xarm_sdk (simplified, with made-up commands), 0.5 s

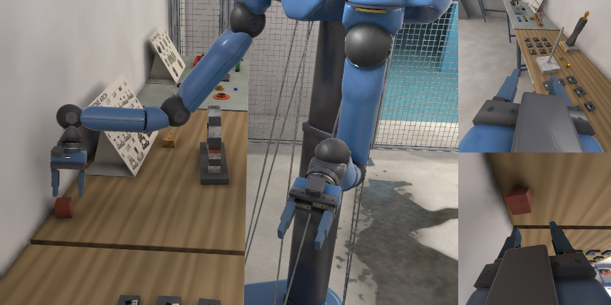R 664 -345 106, 24 21 -95, -82 57 -8, 62. L 511 391 291, 86 35 -37, 38 -93 0, 62. Base. Camera 1093 809 796, -61 -66 -43, -74 67 3
right.set_servo_cartesian([663.6, -344.6, 106.1, -175.2, 17.9, -123.4])
right.set_gripper_position(557)
left.set_servo_cartesian([510.7, 390.6, 291.3, -179.6, -68.0, 21.9])
left.set_gripper_position(564)
base.move(0.0, 0.0, 0.0)

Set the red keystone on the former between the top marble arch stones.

right.set_servo_cartesian([670.8, -388.3, 92.7, -173.9, 15.1, -124.9])
left.set_servo_cartesian([510.7, 390.7, 291.2, -179.6, -68.0, 21.9])
base.move(0.2, 0.1, 0.0)
